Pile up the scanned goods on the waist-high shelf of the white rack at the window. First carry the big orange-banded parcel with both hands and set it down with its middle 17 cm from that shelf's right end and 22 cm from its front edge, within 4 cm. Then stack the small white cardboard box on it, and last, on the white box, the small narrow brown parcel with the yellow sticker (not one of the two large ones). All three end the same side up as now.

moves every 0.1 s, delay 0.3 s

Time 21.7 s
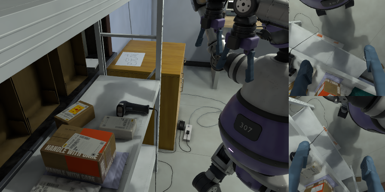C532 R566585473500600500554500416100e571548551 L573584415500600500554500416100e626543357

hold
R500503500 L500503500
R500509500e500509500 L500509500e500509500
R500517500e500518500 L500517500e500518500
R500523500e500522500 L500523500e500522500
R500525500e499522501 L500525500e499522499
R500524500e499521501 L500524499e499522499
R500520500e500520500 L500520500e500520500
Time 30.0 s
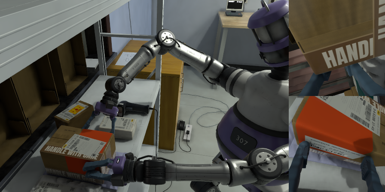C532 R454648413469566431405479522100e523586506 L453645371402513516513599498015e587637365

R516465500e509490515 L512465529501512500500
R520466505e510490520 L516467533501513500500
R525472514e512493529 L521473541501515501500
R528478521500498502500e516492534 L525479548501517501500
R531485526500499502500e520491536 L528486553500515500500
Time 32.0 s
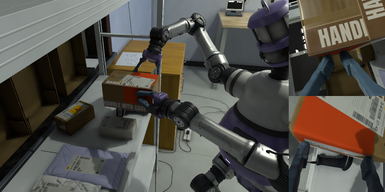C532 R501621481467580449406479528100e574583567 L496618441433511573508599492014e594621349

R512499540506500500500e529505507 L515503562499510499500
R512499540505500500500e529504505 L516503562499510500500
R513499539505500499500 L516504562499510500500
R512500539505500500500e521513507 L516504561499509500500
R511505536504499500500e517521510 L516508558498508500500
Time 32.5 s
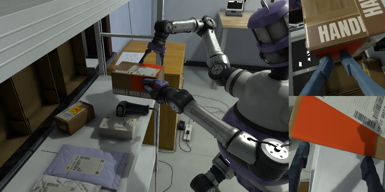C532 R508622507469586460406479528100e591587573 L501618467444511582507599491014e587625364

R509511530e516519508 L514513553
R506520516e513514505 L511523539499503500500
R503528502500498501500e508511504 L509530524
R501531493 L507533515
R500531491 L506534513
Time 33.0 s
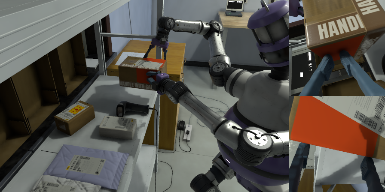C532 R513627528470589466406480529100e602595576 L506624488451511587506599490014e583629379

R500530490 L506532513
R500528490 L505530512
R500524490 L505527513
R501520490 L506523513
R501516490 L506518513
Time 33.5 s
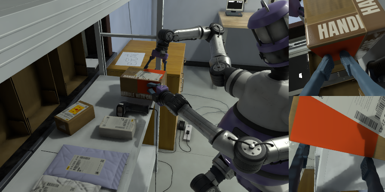C532 R513644528470590467407480529100e603598577 L506641488451511587506599491014e584642380

R501513490 L506515513
R500508491 L506509514
hold
hold
R503500500502498497500 L507500505
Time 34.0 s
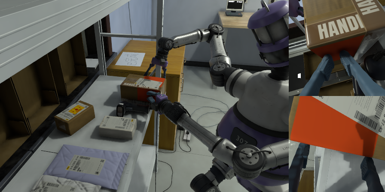C532 R513652528469589468407478529100e603599577 L506650488451511587506599491014e586650381

R505496507507499494500 L509498495499502500495
R502486508511501492500 L510495478
R498477506512501491500 L512495464499500500485e507492460
R495472503513501491500 L513497457499500499500e510490455
R493471502514502490500 L512501456499500498500
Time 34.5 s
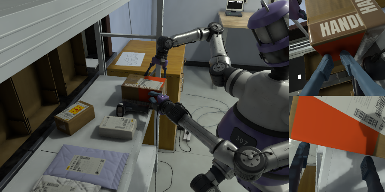C532 R514650531476594476405483527100e600595576 L509648484452511587506599490008e587649375

R488476494515502490500 L504508455497498498500
R482483484515502490500 L496515456495496497500
R478492477513501491500e443488479 L491519462495496496500
R476498474511501492500 L489519467495496496500
R476502474510502493500 L488519469495496497500
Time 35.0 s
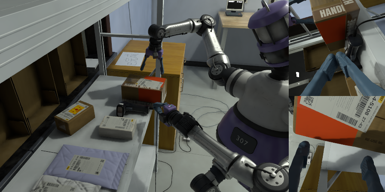C532 R508636528494600503404494527100e580583569 L511651460449517585509599486000e593645354

R478506474509501494500 L487519468495496497500
R483510480506500496500 L489517471495496497500
R492514490503500499500 L491513478496497498500
R498513498 L494508486498498499500
L498503494499499499500
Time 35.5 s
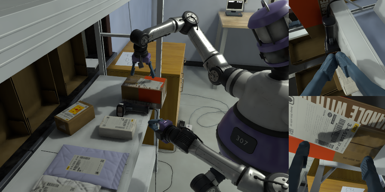C532 R497638515508597521404502528100e555577553 L505661443445528579516596478000e597646348

hold
R500500500
hold
L500500500
hold
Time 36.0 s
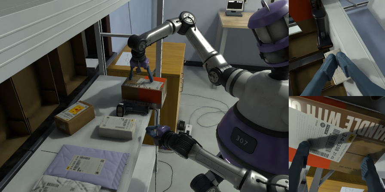C532 R496641515507597521404501528100e554577553 L504663439444530577518595476000e598646347

R500503500
R500506500
R500507500
R499508501
R494508505500502499500
R487508511500504499500
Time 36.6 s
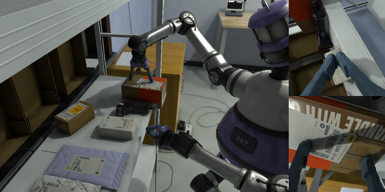C532 R496642514506597521404500528100e554577553 L504663439444530577518595476000e598646347

R480509517500506499500
R476510521500508499500
R474510523500509499500
R474510522500510499500
R473511522501512498500
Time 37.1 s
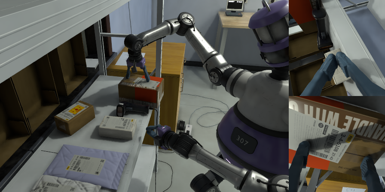C532 R489642520508598520407500536100e551579552 L504663439444530577518595476000e598646347

R472511521501513498500
R472512520500514499500
R472512521500515498500
R472512520501516498500
R474512518500516498500
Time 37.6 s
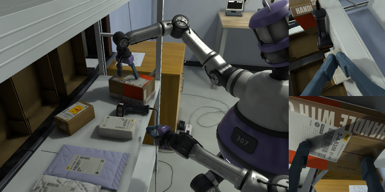C532 R475642529512598518416500555100e543581547 L504663439443530577518595476000e598646347

R478512516500513499500
R483512514500510499500
R490512510500507498500
hold
hold
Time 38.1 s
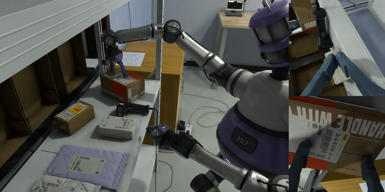C532 R463642536516598514432500573100e533586538 L504663439444530577518595476000e598646347

R495512509
R492512513
hold
R498512506500500499500
hold
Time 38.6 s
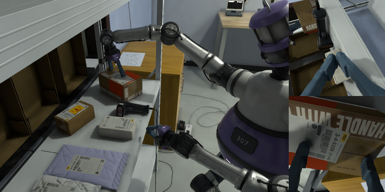C532 R461642539516598514434500575100e531587536 L504663439444530577518595476000e598646347

R499512505
R499510504
R499501503 L498502502
R500492499500501499500 L497502502501499500500
R503485484499505501500 L497501501501499501500
R507481468499508503500 L499499500501500501500
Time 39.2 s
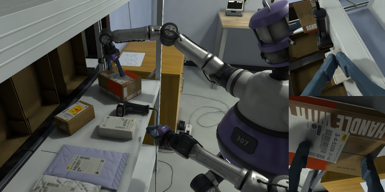C532 R460642539516598514434500575100e531587536 L504663439444530577518595476000e597646347

R509488458499511505500 L499499500501500501500
R509497453498514506500 L498501501501500501500
R510499451498515506500 L497501502501500501500
R510499450497515506500 L497501502502499501500
R509501451497515507500 L498501501502499501500
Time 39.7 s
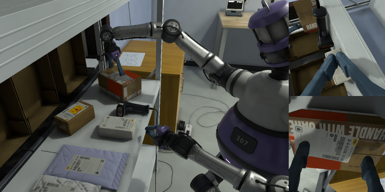C532 R463636525513599511445498584100e535580534 L503663440443528577517596478000e597648348

R508503452498515507500e502496497 L497501501502499501500
R507505451498515506500e497504500 L497500501502500502500
R505507451497514506500e494505496 L497501502
R504508451497514506500e492503491 L497501502501499501500
R503510451498514506500e490505488 L497501502502499501500
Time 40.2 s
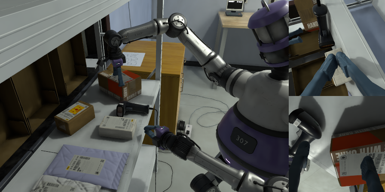C532 R468636498502600505471495596100e537576531 L501663441441524577515597481000e598652350

R502512451498514506500e486510486 L498501501502500501500
R500514452498513506500e485512484 L498501500501500501500
R500515453497513506500e485510480 L497500500501499501500
R500515453497513506500e485512478 L498500501501499501500
R500517457498511506500e486512476 L499500501501500501500
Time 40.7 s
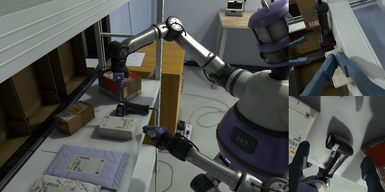C532 R469642471492600503498497600100e531579523 L500664442441521578513598484000e598655352

R499520463499509505500e490508474 L499500501
R500519474499505503500 L499501501501500501500
R501517485 L499500501
R501510494499500500500 L499500501
hold
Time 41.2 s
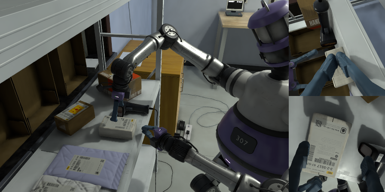C532 R469651448482598503518500598100e524584510 L499664442440518578511598486000e598657353

R500500500
hold
R500501500
R500506500 L497500501
R500512500 L493500501
R500516500501500500500 L491500502
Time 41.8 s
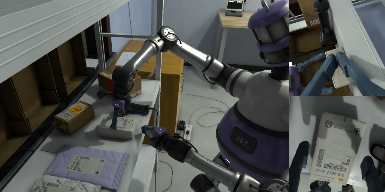C532 R470655445482598502519501598100e524585509 L498664442440518578511598486000e598658354

R500516500501499501500 L491500502
R501514499 L492499502
R501512500 L493500501
R500507500
hold
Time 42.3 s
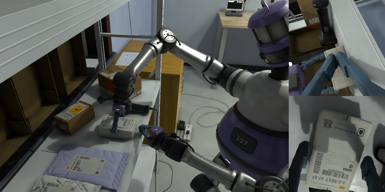C532 R470662445481598503518500598100e523586508 L495664443440518578511598486000e596658358

hold
R500501500500500500492
hold
hold
hold
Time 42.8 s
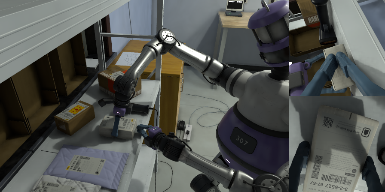C532 R470664445481598503518501598100e522587508 L493664443440518578511598486000e595658359

L497500500
R500501500501500500494 L491500501
L491500502
L496500502
R500501500500500500500
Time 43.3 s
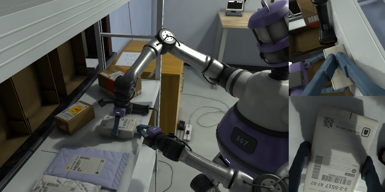C532 R470664445481598503518501598097e522587508 L492664443440518578511598486000e595659361

hold
hold
L497500501
R501499500 L496499502
R502492500 L497491502
R504482500 L499481502
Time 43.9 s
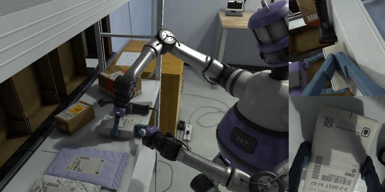C532 R470664445481598503518501598096e522587508 L491664444440518578511598486000e594659363

R506473501e504494507 L501471503500500501500
R507468502e503497511 L502467503
R508467504500502500500e504496512 L503466505500501500500
R510467508500503500500 L504465508
R513468515500506500500 L507467513500501500500
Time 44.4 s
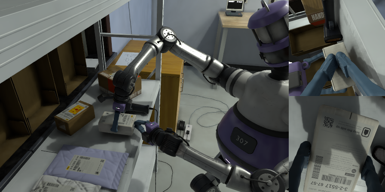C532 R470655446481598503518500598096e524585511 L491655445440518578511598486000e592651360

R515472523500509500500 L509470518500502501500
R518477530500512500500 L511475524501503501500
R519482535501515500500 L511480527501503500500
R519485537501515500500 L511483530500503500500e493482511
R518487538500514499500e514502533 L510486531500503501500e493483514
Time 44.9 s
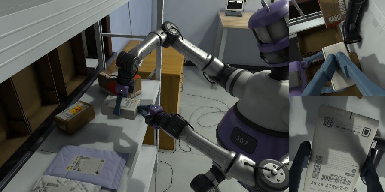C532 R475639455481598505529501596096e530580521 L496639451442518580510598485000e590639358

R517490539500513499500e516503533 L509489533500504501500e492487518
R516493540501512500500e517503532 L507492535500504500500
R515495540501511500500 L506494535501503500500
R514497541501511499500 L505495536501503500500
R513499541501510499500 L504497537500503500500
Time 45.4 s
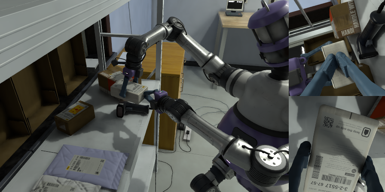C532 R484632476483598509553501585096e538580539 L502632468448518583509598485000e586631366

R512500538501508500500 L504499535500503500500
R511505531501506500500 L503504529500503501500
R509511522501505500500 L502509521
R506515511 L500513512500501500500
R504514504500500499500 L499513506
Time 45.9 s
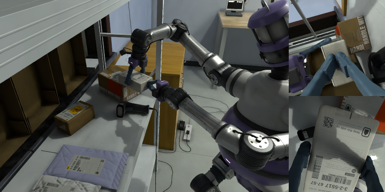C532 R489631498485598512568501574096e545590555 L506631486453518586509598485000e583630378

R503509500 L498508503
hold
hold
L498499501
hold
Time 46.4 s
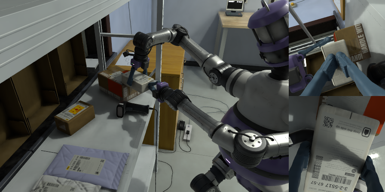C532 R491637503486598513570501571096e546595559 L507637491455518587508598484000e583634381

Re503494499
Re508482496
Re512474494
Re513472492
Re514471490
Re513474489
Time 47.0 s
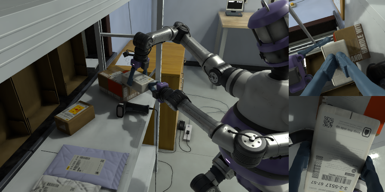C532 R491637503486598513570500571096e549588557 L507637491454518587508598484000e583634381

hold
hold
hold
R496501507 L503497491
R490501514 L508495479
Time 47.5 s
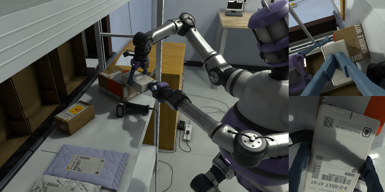C532 R491637503486598513570500571096e553579554 L507637491455518587508598484000e583634381

R484500519 L510499466500499500500
R482500522 L507504456501497500500
R481501523 L499512451500496500500
R480501522 L491518451500495500500
R480502523 L488522451500495500500
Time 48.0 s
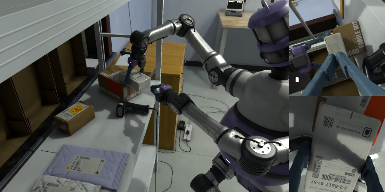C532 R485636510486598513570501572096e553582556 L510636477452517586508599485000e586631366

R480502523 L487522451500494500500
R480503523 L487520454500494500500
R481503523 L488519458500495500500
R483502520 L491515466500496500500
R486502516501501501510 L493510476500497500500
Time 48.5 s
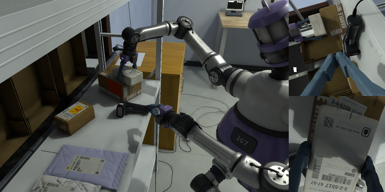C532 R475636522487598512570500572096e551585556 L504646450443517580509599486000e594642351

R492502509 L496505489
R497502503
L500500500
hold
hold
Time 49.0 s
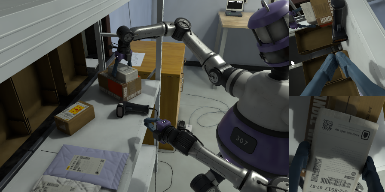C532 R469637529486598513570500571100e549586556 L501651439440517578510599486000e598649347

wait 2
R499489499
R498478498500499500500
R496469494500497501500
R494468490500494502500
R491479485499489504500
R488492481499485506500
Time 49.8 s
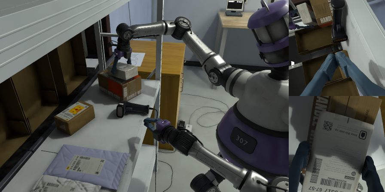C532 R469630528486598513569500572100e549582553 L501651439440517578510599486000e598648347

R487499480499483507500
R487500479499483507500
R487499479499483507500
R487499479499483507500
R487500479499483507500
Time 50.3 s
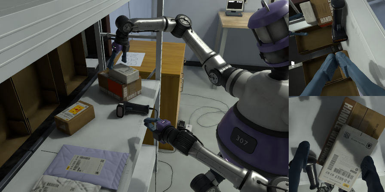C532 R463623519474596507549507587100e548581551 L501651439440517578510599486000e598648347

R487499479499483507500
R488499479499483507500
R488499479499483507500
R487501479499483506500
R486502479499483506500
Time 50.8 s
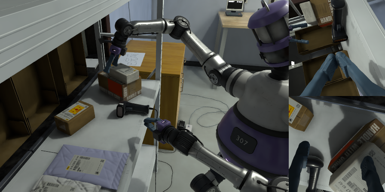C532 R455622507461592495518512598100e545583550 L501651439440517578510599486000e598648348

R485503479499483507500
R484504479498482507500
R483506478498483507500
R482508478499483507500
R482509478499483507500
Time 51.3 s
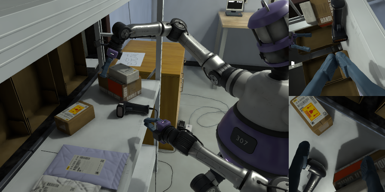C532 R448623496454587480484514598100e540586548 L501651439440517578510599486000e598648347

R481511477499483507500
R480512477499483507500
R479513477499483507500
R480513478498483507500
R480513478498483507500
